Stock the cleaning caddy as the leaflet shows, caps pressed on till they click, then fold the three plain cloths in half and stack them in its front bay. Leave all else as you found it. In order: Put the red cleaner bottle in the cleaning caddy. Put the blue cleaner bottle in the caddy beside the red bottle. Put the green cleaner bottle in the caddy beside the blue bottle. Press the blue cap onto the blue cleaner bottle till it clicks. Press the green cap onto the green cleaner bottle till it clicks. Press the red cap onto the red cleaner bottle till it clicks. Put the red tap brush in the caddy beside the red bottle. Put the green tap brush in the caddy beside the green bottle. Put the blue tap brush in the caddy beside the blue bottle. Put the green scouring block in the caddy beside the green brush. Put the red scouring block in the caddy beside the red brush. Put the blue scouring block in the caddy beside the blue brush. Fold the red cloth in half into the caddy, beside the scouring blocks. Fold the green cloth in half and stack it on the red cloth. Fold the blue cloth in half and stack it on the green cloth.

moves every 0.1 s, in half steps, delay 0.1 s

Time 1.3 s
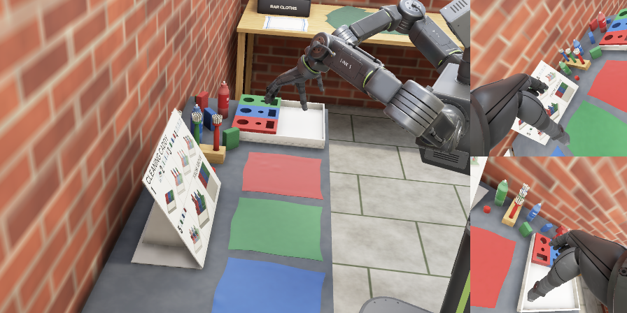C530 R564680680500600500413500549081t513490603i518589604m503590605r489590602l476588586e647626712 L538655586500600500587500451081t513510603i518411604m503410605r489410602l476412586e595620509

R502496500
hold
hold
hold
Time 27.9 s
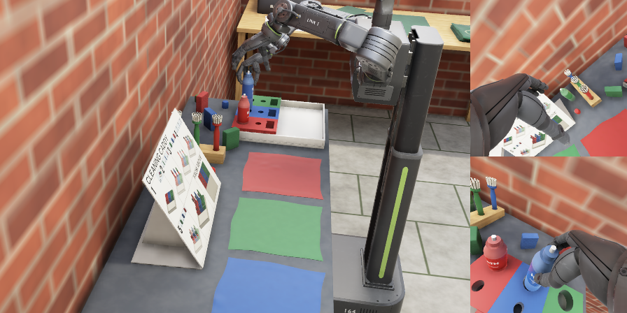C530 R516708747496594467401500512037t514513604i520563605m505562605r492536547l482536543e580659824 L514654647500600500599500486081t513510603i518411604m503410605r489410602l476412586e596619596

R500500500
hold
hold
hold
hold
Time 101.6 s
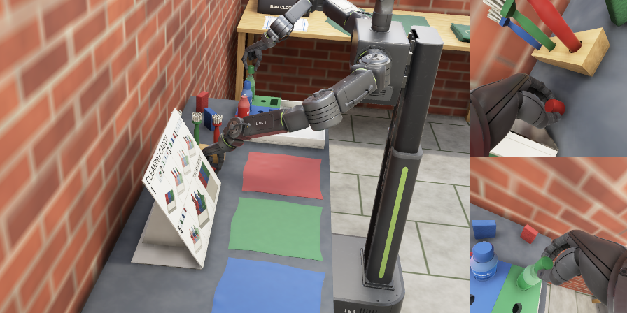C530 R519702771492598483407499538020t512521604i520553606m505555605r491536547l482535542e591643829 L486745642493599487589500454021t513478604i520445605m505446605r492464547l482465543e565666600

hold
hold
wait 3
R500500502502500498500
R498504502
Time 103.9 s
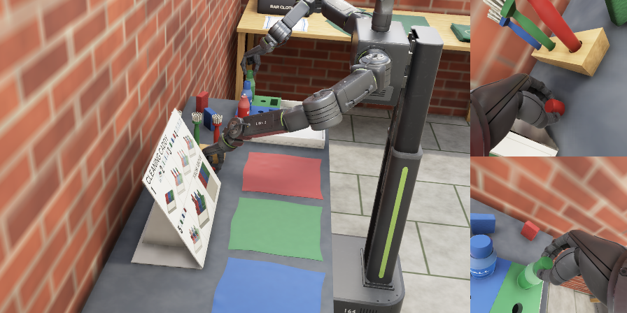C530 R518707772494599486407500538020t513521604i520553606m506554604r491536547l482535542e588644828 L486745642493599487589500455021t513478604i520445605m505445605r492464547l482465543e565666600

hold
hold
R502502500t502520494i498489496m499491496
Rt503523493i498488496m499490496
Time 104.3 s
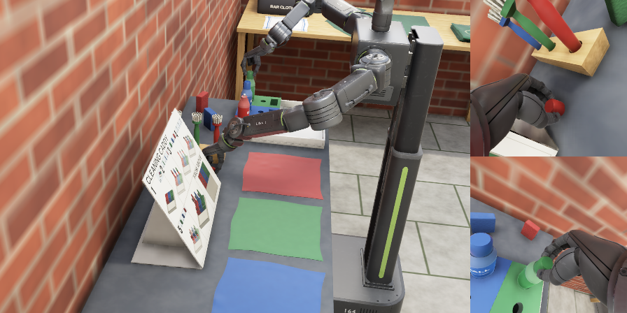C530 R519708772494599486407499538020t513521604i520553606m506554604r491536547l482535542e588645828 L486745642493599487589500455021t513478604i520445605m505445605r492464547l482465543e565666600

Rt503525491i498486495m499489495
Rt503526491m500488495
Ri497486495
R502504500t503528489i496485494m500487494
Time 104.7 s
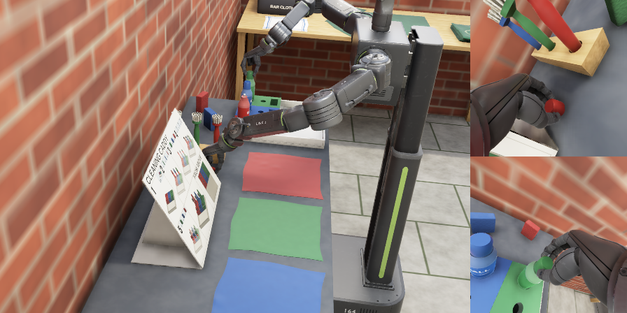C530 R518708772494599486407500538020t513521604i521552606m505554604r491536547l482535542e588645828 L486745642493599487589500455021t513478604i520445605m505445605r492464547l482465543e565666600

R502508500t503529489
R502510500
Ri498485494
R502510502
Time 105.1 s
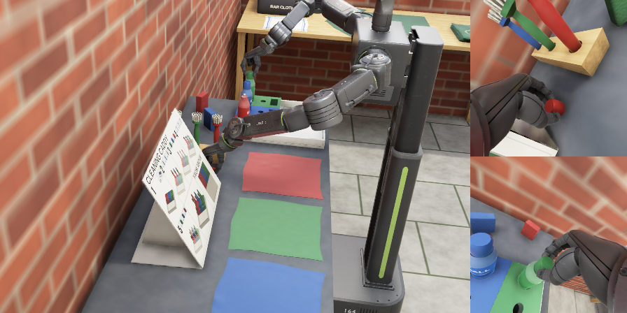C530 R518708771493599486407499538020t513521604i519552605m506554604r491536547l482535542e588645828 L486745642493599487589500455021t513478604i520445605m505445605r492464547l482465543e565666600

R502510502
R502512502
hold
hold
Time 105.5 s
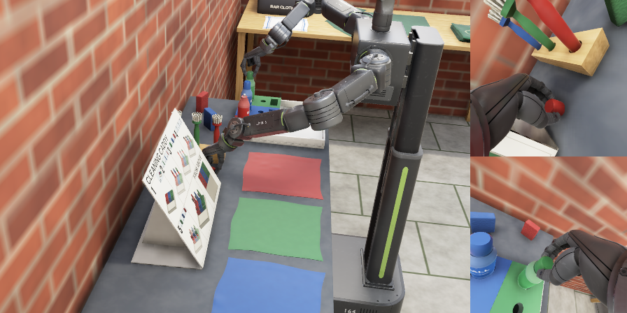C530 R518708772493599486407499538020t513521604i520552605m506554604r491536547l482535542e588645828 L486745642493599487589500455021t513478604i520445605m505445605r492464547l482465543e565666600

hold
R502512500
hold
hold
R502512500500500500500
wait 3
R502500502
hold
R502496500
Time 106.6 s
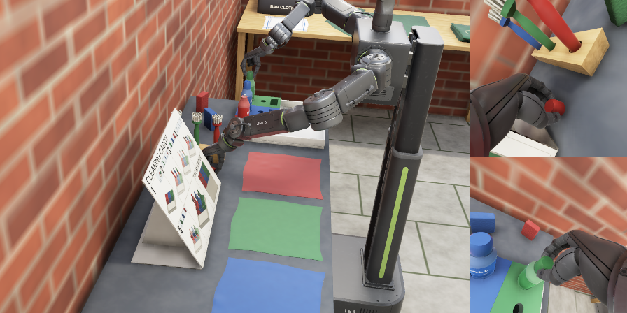C530 R518708772493599485407499538020t513521604i520552605m506554604r491536547l482535542e588645828 L486745642493599487589500455021t513478604i520445605m505445605r492464547l482465543e565666600

R502492500
hold
R502492500t503526491i498488496m499490496
Rt502521493i498490497m499492497
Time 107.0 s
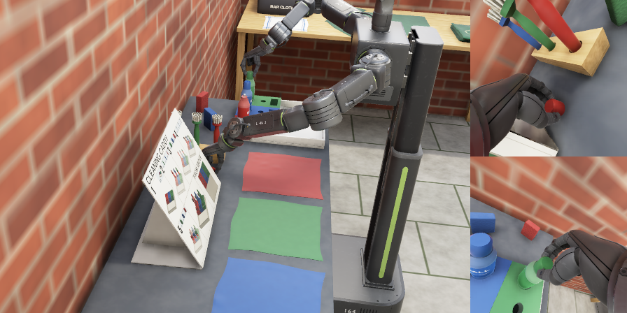C530 R518708772494599485407500538020t513521604i520552605m506554604r491536547l482535542e588645828 L486745642494599487589500455021t513478604i520445605m505446605r492464547l482465543e565666600

Rt502523492i498489496m499491496
Rt502521493i498489496m499491496
hold
hold
R502500500
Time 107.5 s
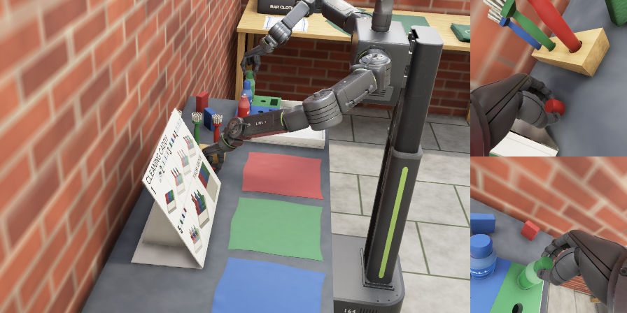C530 R518707772493599486407499538020t513521604i520553606m505554604r491536547l482535542e588645828 L486745642493599487589500455021t513478604i520445605m505446605r492464547l482465543e565666600

R504502501
hold
R504502501t502522493i498488496m500490496
R502500500t503525491i498487495m500489495
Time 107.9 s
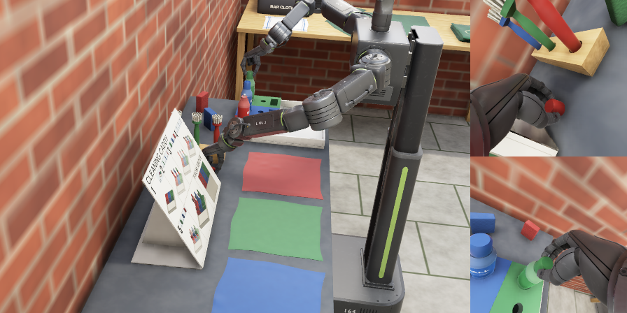C530 R518708772493599486407499538020t513521604i520553606m505554604r491536547l482535542e588645828 L486745642493599487589500455021t513478604i520445605m505446605r492464547l482465543e565666600

Rt503527490i497485495m500488495
Rt503526491i497486495
Rt502520493i497489496m500491496
Rt502516496i499492497m500493497
Rt500506499i500497499m500498499
Rt500500499i500501500m500501500
Rt500499500m500501500
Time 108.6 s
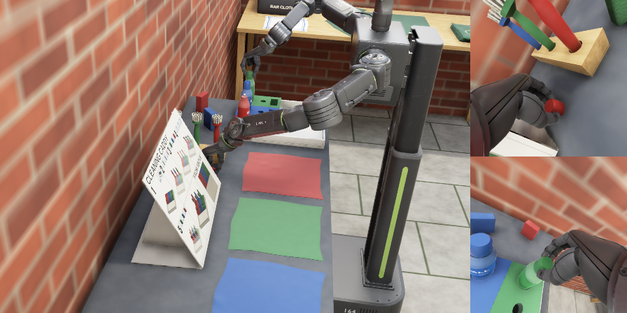C530 R518708772493599486407499538022t513520605i521553606m506555604r491536547l482535542e588645828 L486745642493599487589500455021t513478604i520445605m505446605r492464547l482465543e565666600

Rt500499500i500502500m500502500
Rt500498500i500502500m500502500
Rt500496500i500507500m500506500r500499501l500500501
Rt500491500i500513500m500511501r501497503l501498502
Rt500490500i500514500m500513501r500499504l500499504
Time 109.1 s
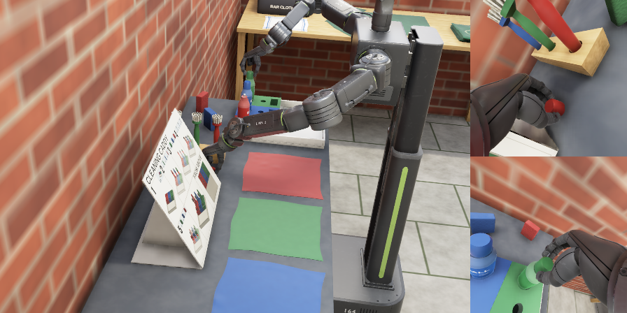C530 R518708772493599486407499538030t512516604i520558606m506560605r491536547l482535543e588645828 L486745642493599487589500455021t513478604i520445605m505446605r492464547l482465543e565666600

Rt500493500m500509500r500498504
Rr500500505l500500502
Rl501499504
Rr500500503
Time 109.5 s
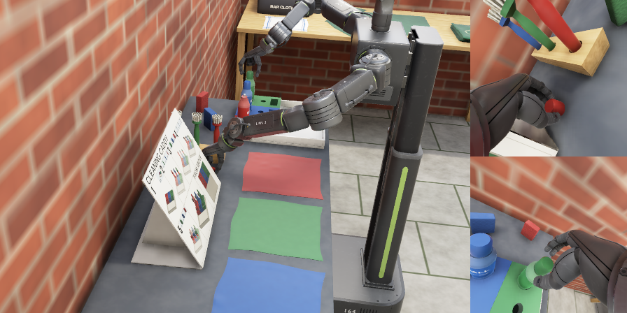C530 R518708772493599486407499538050t512508604i520570606m506571605r492534552l482533546e588645828 L486745642493599487589500455021t513478604i520445605m505446605r492464547l482465543e565666600

hold
Rr500500502
Rr500500501
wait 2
R502482500
R504462501
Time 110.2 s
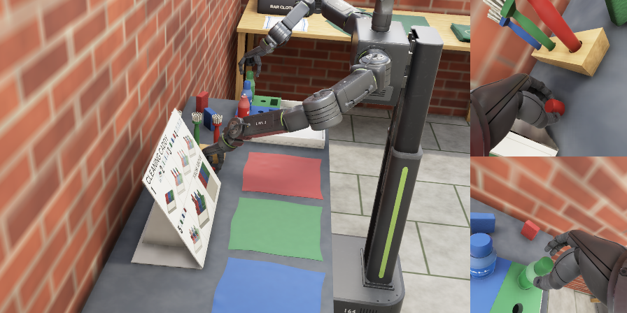C530 R518708772493599486407499538050t512508604i520570606m506571605r492534555l482532550e588645828 L486745642493599487589500455021t513478604i520445605m505446605r492464547l482465543e565666600

R503436505
R506418511
R510416531
R515424552
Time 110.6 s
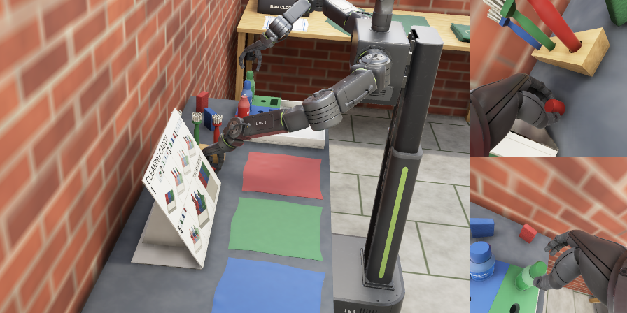C530 R518700772493599486407499538050t512508604i520570606m506571605r492534555l482532550e590642828 L486745642493599487589500455021t513478604i520445605m505446605r492464547l482465543e565666600

R519440574
R523452587
R522462589e571512529
R521468582e564512524
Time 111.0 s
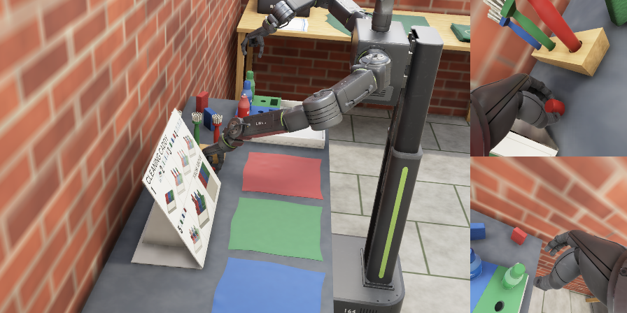C530 R521690782493599485407499538050t512508604i520570606m506571605r492534555l482532550e600641833 L486745642493599488589500455021t513478604i520445605m505446605r492464547l482465543e565666600

R516476567
R514484550
R508490530
R505494515
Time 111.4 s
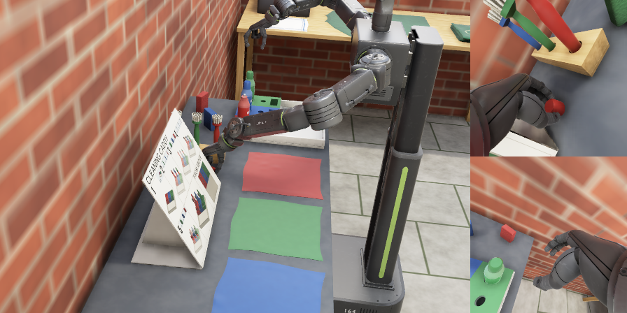C530 R523685793493599485407499538050t512508604i520570606m506571605r492534555l482532550e609644837 L486745642493599487589500455021t513478604i520445605m505446605r492464547l482465543e565666600

hold
hold
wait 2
R503500497496500499500
R504502489490500498500
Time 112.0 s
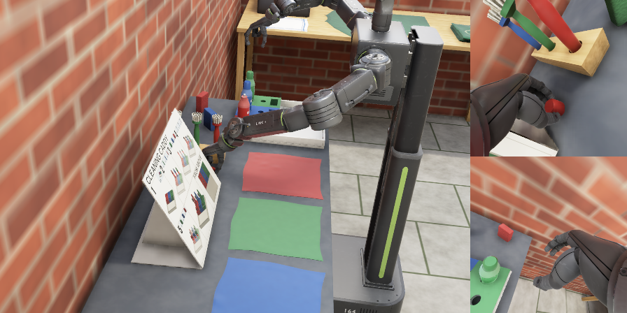C530 R523685795493599486407499538050t512508604i520570606m506571605r492534555l482532550e611644837 L486745642493599487589500454021t513478604i520445605m505446605r492464547l482465543e565666600

R507506477480502496500
R510508461467504491500
R514508446453506488500
R515504430438508485500
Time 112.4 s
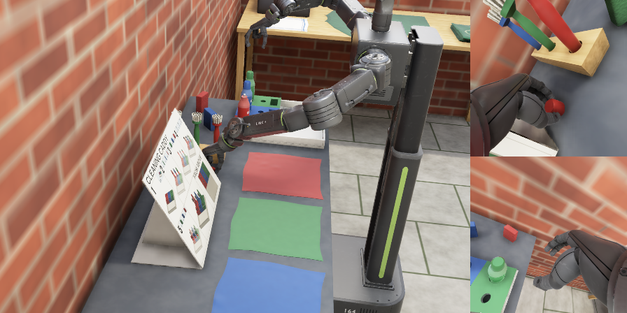C530 R524686792495597477408504538050t512508604i520570606m506571605r492534555l482532550e611645837 L486745642493599487589500455021t513478604i520445605m505446605r492464547l482465543e565666600

R516496415425512480500
R516484405411518475500
R513468399400524469500e494506501
R509448398389530464500e490508498 Lt501479493i498511497m500511495
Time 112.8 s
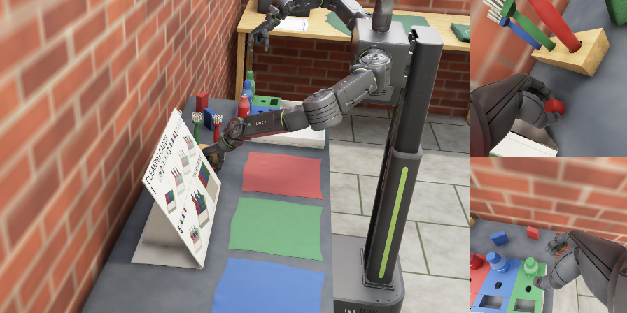C530 R526685779502583444412528538050t512508604i520570606m506571605r492534555l482532550e610646837 L486745642493599487589500455021t513478604i520445605m505446605r492464547l482465543e565666600

R500428404378538458500e494512501
R487410417370544450500e492516500
R472394441363552442500e492518500
R454384468356558435500e492520500
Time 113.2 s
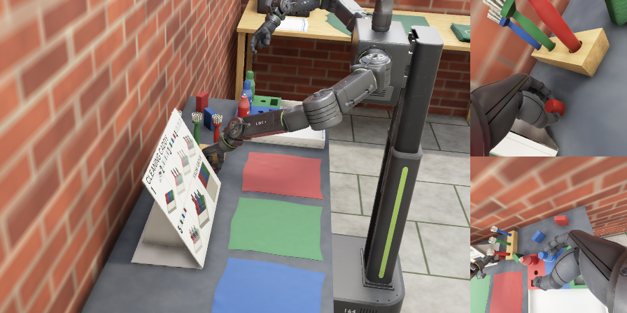C530 R527675762501535406428565523050t512508604i520570606m506571605r492534555l482532550e609648837 L486745642493599487589500455021t513478604i519445605m506446605r492464547l482465543e565666600

R437384499352564426500e492522500
R419396534350568417500e492522500
R408416568351570411500e494524501
R399440601352574407500e496524501
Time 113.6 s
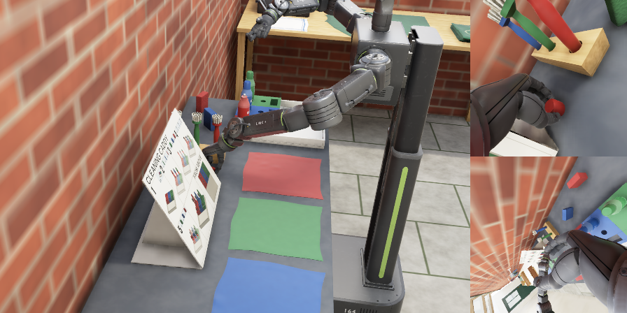C530 R517655759469466411460589479050t512508604i520571606m506571605r492534555l482532550e608650837 L486745642493599487589500455021t513479604i519445605m506446605r492464547l482465543e565666600

R397472629354578406500e500524502
R402504653359580405500
R416540664365582404500
R439572663374580402500e503522503
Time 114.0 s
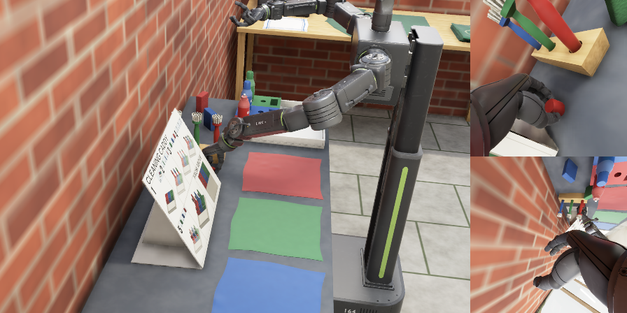C530 R499647778420447473482565426050t512508604i520570606m506571605r492534555l482532550e607653837 L486745642493599487589500455021t513479604i519445605m506446605r492464547l482465543e565666600

R465598646380574401500e504516501
R493614621389566399500e503518503
R518618598400558401500e504510499
R538610580414552404500e505510503
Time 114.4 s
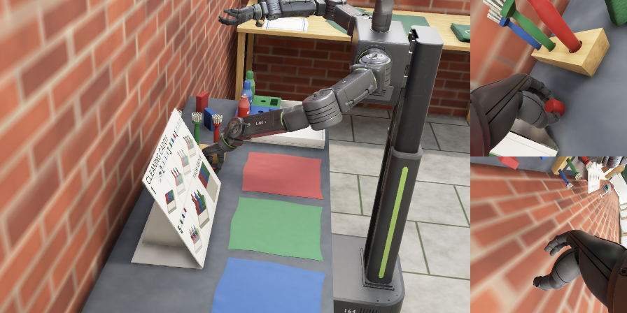C530 R490661804405499531470520407050t512508604i520570606m506571605r492534555l482532550e608656838 L486745642493599487589500455021t513479604i519445605m506446605r492464547l482465543e565666600

R557590567429542409500e508504502
R572568554443530414500e510502502
R581544542455518423500e514498503
R584526526463506433500e512498502
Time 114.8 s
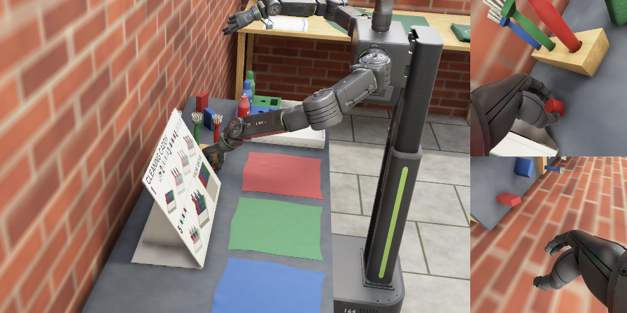C530 R497679816429558541451502413050t512508604i520570606m506571605r492534555l482532550e610657838 L486745642493599487589500455021t513479604i519445605m506446605r492464547l482465543e565666600

R579510515467498444500
R571500505473492455500
R557492500476490466500
R544490497483490476500
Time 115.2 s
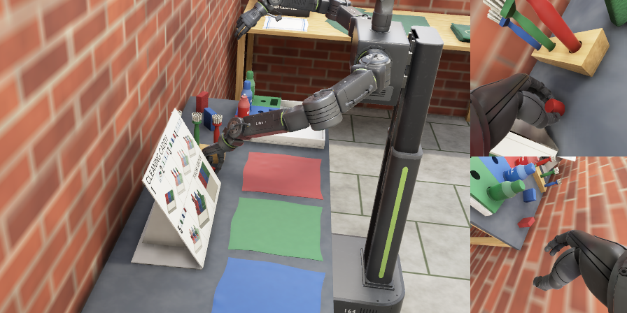C530 R510683819454584528450502413050t512508604i520570606m506571605r492534555l482532550e613657839 L486745642493599487589500455021t513478604i519445605m506446605r492464547l482465543e565667600

R529492498489492485500
hold
hold
hold
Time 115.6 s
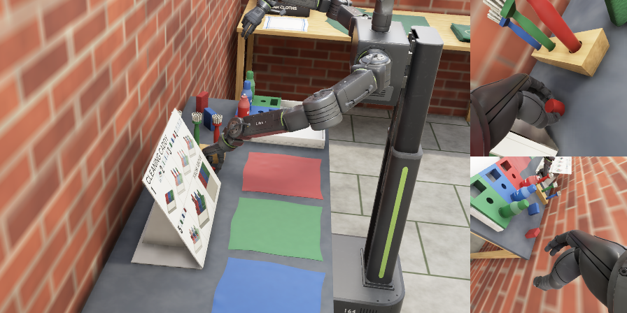C530 R516683819462590519455500411050t512508604i520571606m506571605r492534555l482532550e613657839 L486745642493599487589500455021t513478604i519445605m506446605r492464547l482465543e565667600

R502498498
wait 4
R502498498
hold
hold
L504480499
L504458499
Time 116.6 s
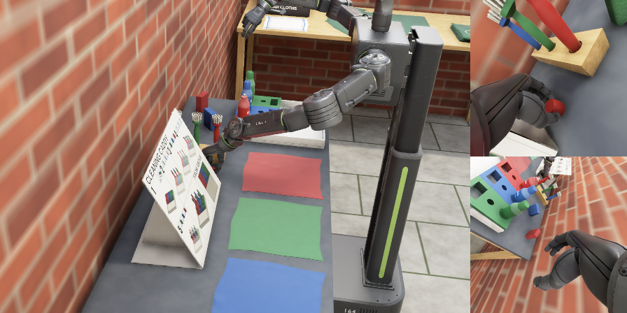C530 R516682819462591519455500411050t512508604i520570606m506571605r492534555l482532550e613657839 L486745642493599487589500455021t513479604i519445605m506446605r492464547l482465543e565667600

L508430500
L512410501
L518398504500502500500
L523392507500506500500t502476492i499512497m498512495
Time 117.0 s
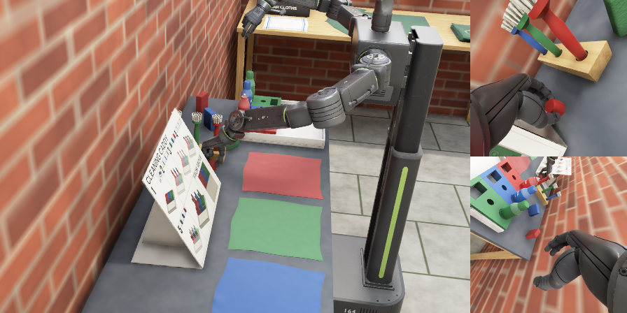C530 R516682819462591519455500411050t512508604i520570606m506571605r492534555l482532550e613657839 L487736642493599487589500455021t513478604i519445605m506446605r492464547l482465543e568664598

L530392513500510500500t503473490i499514496m498513494
L537394516500514498500t503470488i499515495m499514493
L543396519500514498500t503471488e530470482
L546398522500516498500m500514494
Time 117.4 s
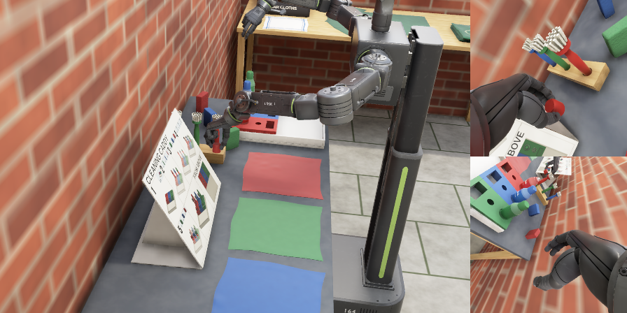C530 R516682819462591519455500411050t512508604i520571606m506571605r492534555l482532550e613657839 L490719644492599488587501451020t513478604i520445606m505446605r492464547l482465543e573659594

L547400528500516498500
L547404537500518498500
L544414552500518498500
L541426568502520500500
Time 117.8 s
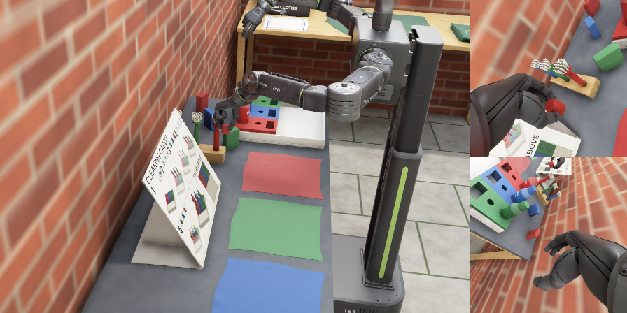C530 R516682819462591519455500411050t512508604i520570606m506571605r492534555l482532550e613656839 L497704648492599488583500444020t513478604i521445606m506446605r492464547l482465543e577655591

L537446586502522498500
L531462596502522498500e460480526
L527478604502522498500e450480534
L524488607502520500500t502479493i497512496m499510496r500499500e444478541
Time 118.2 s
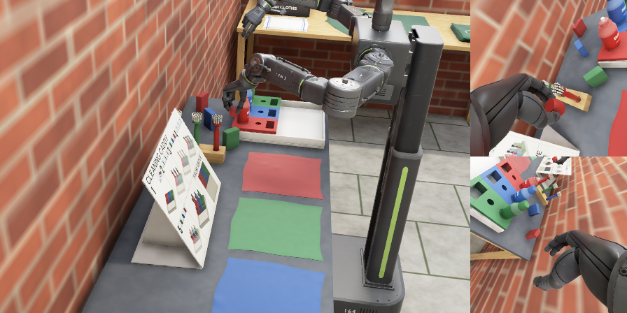C530 R516682819462591519455500411050t512508604i520570606m506571605r492534555l482532550e613656839 L503694660491599490576500435020t513478604i521445606m505446605r492464547l482465543e574653593

R502498498 L524492609502520500500t502480493i498511496e441480547
L522494609502520500500e440480551
L522494609502520500500i498512496
L522494609502520500500
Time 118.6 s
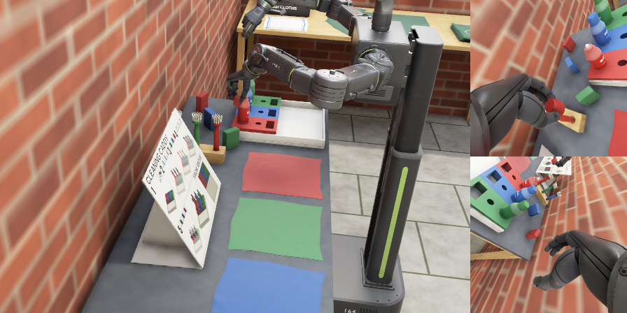C530 R516682819462591519455500411050t512508604i520570606m506571605r492534555l482532550e613657839 L506693677490599491569501427020t513478604i521445605m505446605r492464547l482465543e566649600

L521494611502520500500
L521494611502520500500
L520496608502520498500t502478493i498513496
L520496608502520498500t502480494i498512497e447484575
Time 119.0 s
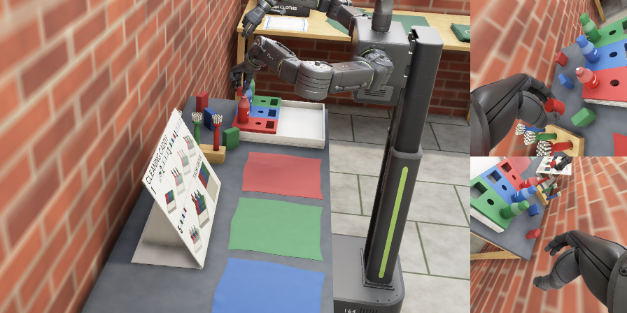C530 R516682819462591519455500411050t512508604i520570606m506571605r492534555l482532550e613657839 L509692694489599493560501420020t513478604i520444605m504446605r492463547l482465543e556647609

L522498609504522501500t502478493i498513496
L521504605504520501500t503475491i498514495m500512495
L519524584502516500500t503472489i497515494m500513494
L512544558502510500500t503471488i497516494
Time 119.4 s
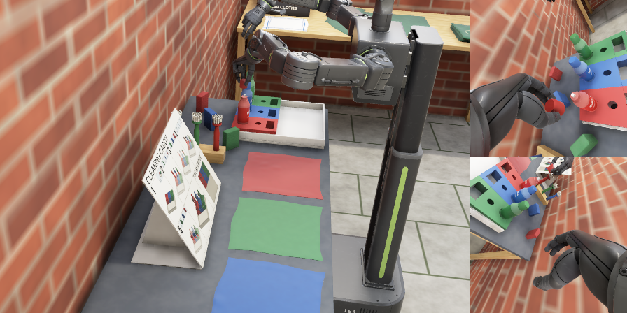C530 R516682819462591519455500411050t512508604i520571606m506571605r492534555l482532550e613657839 L511692712489599495551501414020t513478604i521445606m504446605r492463547l482465543e548645621

L508552530
L506548511t503474490i498514495m500511495
L504532501t502479493i498512496m500509496
hold
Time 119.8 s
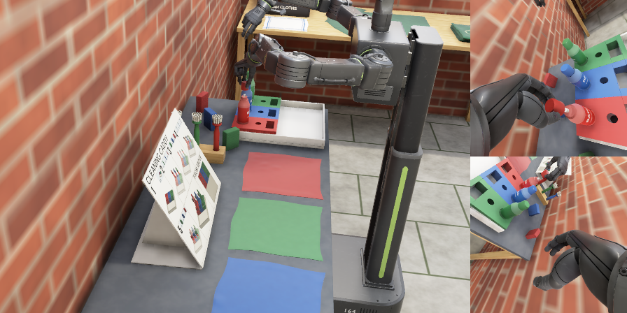C530 R516683819462591519455500411050t512508604i520570606m506571605r492534555l482532550e613657839 L512699719489599496547502412019t513478604i520445605m504447605r492463547l482465543e544648627

L502506498
hold
hold
hold
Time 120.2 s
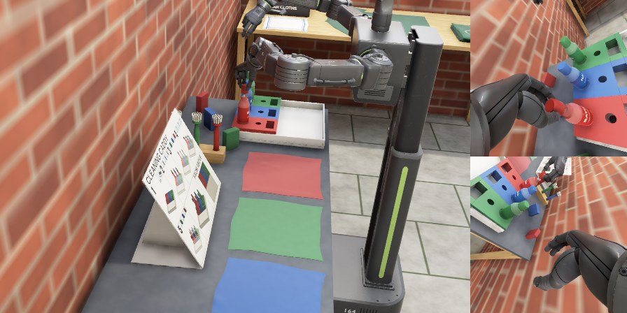C530 R516682819462591519455500411050t512508604i520571606m506571605r492534555l482532550e613657839 L513701720489599496547502412020t513478604i520445605m504446605r492463547l482465543e544649627

hold
hold
hold
L501500494
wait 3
L502498498
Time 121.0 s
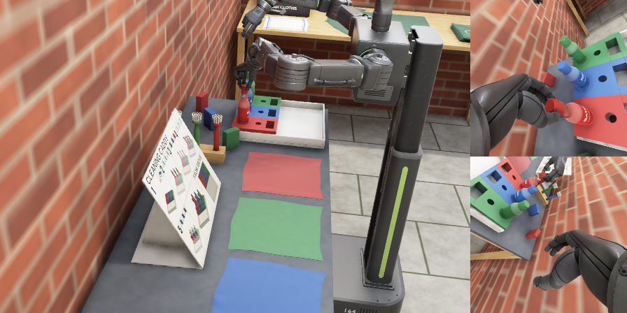C530 R516682819462591519455500411050t512508604i520570606m506571605r492534555l482532550e613657839 L512701719489599496547502412020t513478604i520445605m504446605r492463547l482465543e544650627

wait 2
L502500498500500498500
L500506498501500496500
L500510500501500494500
L500512500t501479493
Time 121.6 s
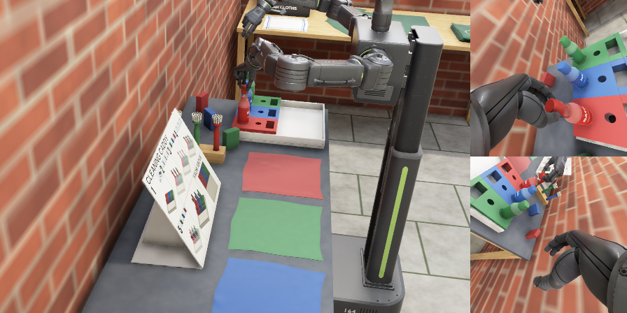C530 R516682819462591519455500411050t512508604i520570606m506571605r492534555l482532550e613657839 L513701719490599496547502412020t513478604i520445605m504446605r492463547l482465543e544650627

L500512500
L502512498
L502510498
L502508498
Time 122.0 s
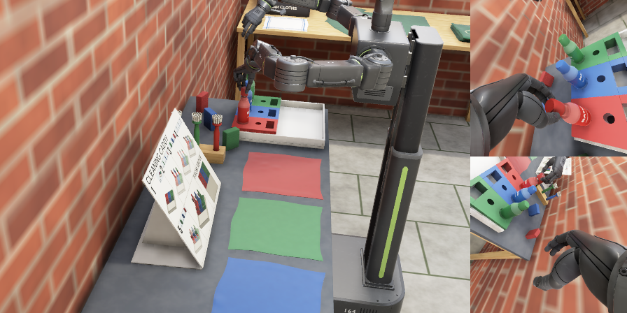C530 R516682819462591519455500411050t512508604i520570606m506571605r492534555l482532550e613657839 L512704720491600497547501412020t513478604i520445605m504446605r492463547l482465543e544651627

L502508498
L502508498
L503508497
L503506497
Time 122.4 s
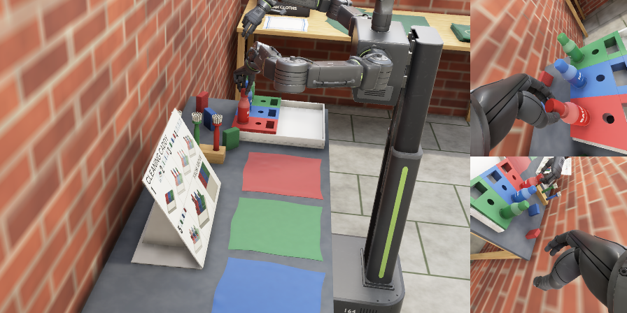C530 R516682819462591519455500411050t512508604i520571606m506571605r492534555l482532550e613657839 L512705720491600497547501412020t512478604i520445605m504446605r492463547l482465543e544652628

L503506497
L502506498
L500506498
L500508498
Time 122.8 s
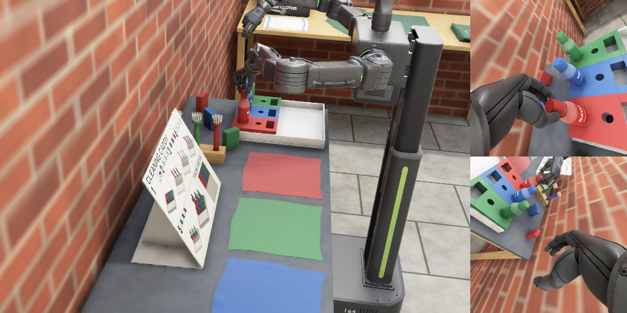C530 R516682819462591519455500411050t512508604i520570606m506571605r492534555l482532550e613657839 L512706720491600497547501412020t512478604i520445605m504446605r492463547l482465543e543652627

Le500496500
L502508498
L502506498
L502504498
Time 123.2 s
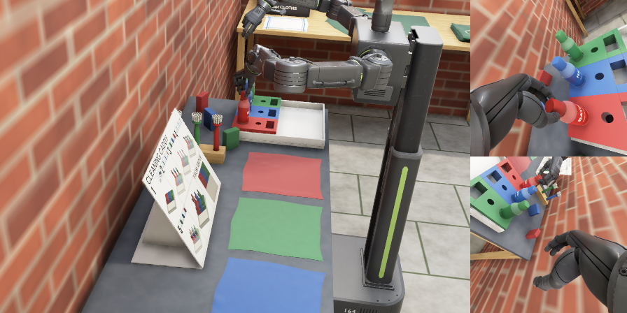C530 R516683819462591519455500411050t512508604i520570606m506571605r492534555l482532550e613657839 L512708720491600497547501412020t512478604i520445605m504446605r492463547l482465543e543652628

hold
Lt501478493i498513496
Lt502475491i498515495m501511496
Lt502472489i498516494m500512495
Lt503471488
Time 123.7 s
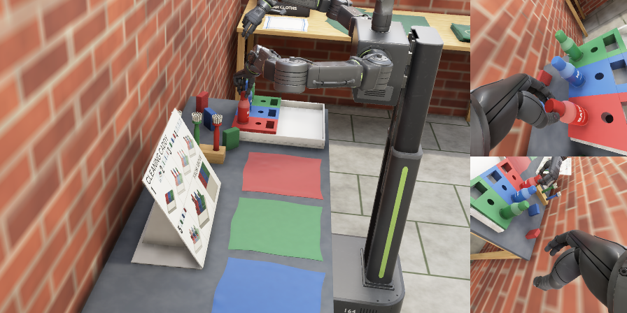C530 R516682819462591519455500411050t512508604i520570606m506571605r492534555l482532550e613657839 L512708720491600497547501412020t512478604i520445605m505446605r492463547l482465543e543652628

Li498516494m500513494
L503506497
L503508497
L503510497
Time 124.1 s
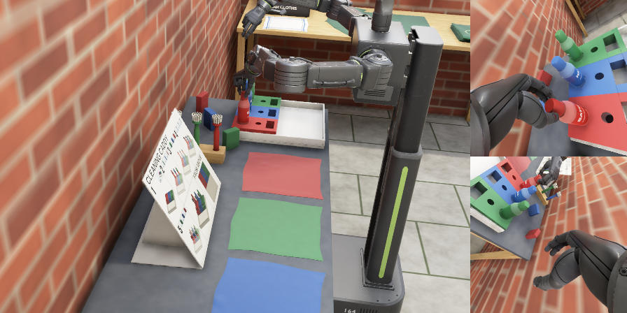C530 R516682819462591519455500411050t512508604i520571606m506571605r492534555l482532550e613657839 L512708720491600497547501412019t511478604i521446605m506446605r492463547l482465543e543652628

L502510498
L500512498t506472489i496516494
hold
L501510496
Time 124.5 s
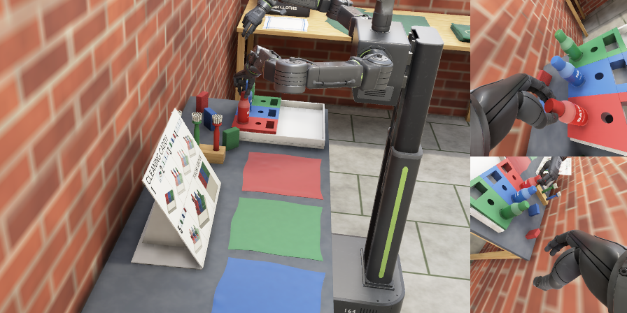C530 R516682819462591519455500411050t512508604i520570606m506571605r492534555l482532550e613657839 L512708720491600497547501412019t510478604i521446605m506446605r492463547l482465543e543653628

Lt508471488m498513495
L501512496
hold
hold
